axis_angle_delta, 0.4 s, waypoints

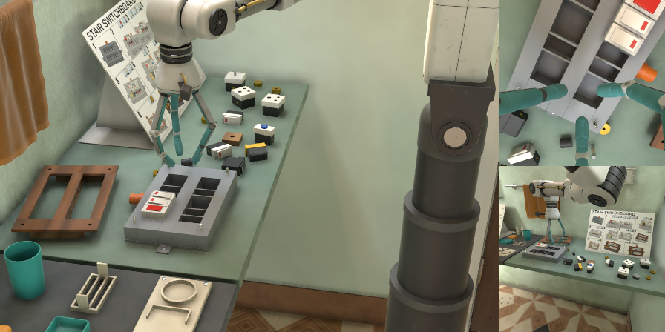R 491 -145 89, 0 0 -100, 100 -4 0, 38, tips 0 -25 200, 22 13 199, -22 13 199. Base. Camera 88 1057 779, 19 -85 -49, -98 -21 -1

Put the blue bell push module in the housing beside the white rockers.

position: -8.0 -16.2 0.1; rotation: -0.03 0.09 -1.00 6.0; thumb: 0.0 0.0 0.0; index: 0.0 0.0 0.0; middle: 0.0 0.0 0.0
base: 0.0 0.0 0.0
